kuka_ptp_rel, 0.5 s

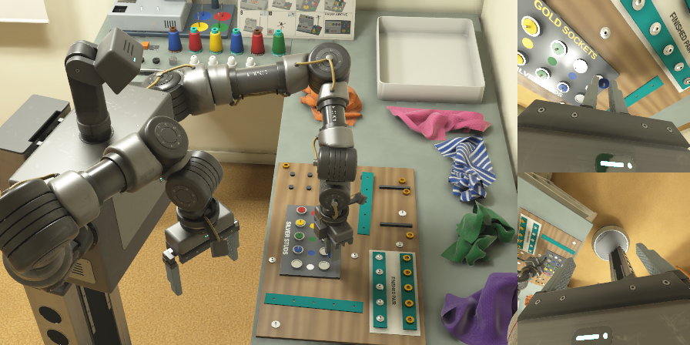R joints 153 31 -112 122 -73 52 -151, 372 -212 456, 0 0 -100, -50 -86 0, 110. L joints 99 31 -121 109 -62 -2 30, 485 241 72, 1 0 -100, 70 -72 0, 19. Torso joints 747. Base. Camera 790 -994 1452, -28 70 -66, 94 35 -3

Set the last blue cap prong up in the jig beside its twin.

L: PTP_REL {A1 -0.03, A2 5.39, A3 -1.76, A4 4.67, A5 0.59, A6 -3.07, A7 -1.47}
L: GRIP(15.9)
